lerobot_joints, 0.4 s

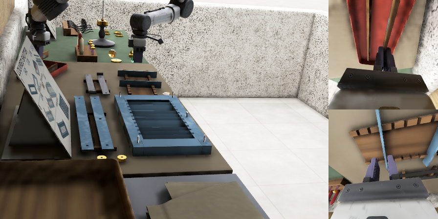R joints -4 42 -69 128 10 -86 46, 126 -155 894, 0 0 -100, -47 88 0, 24. L joints 47 10 -75 62 50 -75 -33, 528 41 891, -1 -1 -100, 100 9 -1, 5. Torso joints 557. Base. Camera -566 1695 1412, 26 -90 -36, -95 -31 9
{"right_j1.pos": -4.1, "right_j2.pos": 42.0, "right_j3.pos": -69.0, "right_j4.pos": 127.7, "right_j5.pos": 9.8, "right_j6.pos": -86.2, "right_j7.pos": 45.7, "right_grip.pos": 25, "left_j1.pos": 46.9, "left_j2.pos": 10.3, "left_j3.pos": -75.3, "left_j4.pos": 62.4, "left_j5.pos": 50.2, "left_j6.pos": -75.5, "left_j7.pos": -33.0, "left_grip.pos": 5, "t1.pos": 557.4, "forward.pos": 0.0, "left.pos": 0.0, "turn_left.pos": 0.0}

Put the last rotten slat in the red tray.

{"right_j1.pos": -4.7, "right_j2.pos": 41.9, "right_j3.pos": -69.3, "right_j4.pos": 125.2, "right_j5.pos": 9.0, "right_j6.pos": -83.7, "right_j7.pos": 45.5, "right_grip.pos": 25, "left_j1.pos": 45.0, "left_j2.pos": 4.9, "left_j3.pos": -75.6, "left_j4.pos": 48.8, "left_j5.pos": 49.0, "left_j6.pos": -67.9, "left_j7.pos": -38.3, "left_grip.pos": 0, "t1.pos": 557.4, "forward.pos": -0.1, "left.pos": 0.1, "turn_left.pos": 0.0}
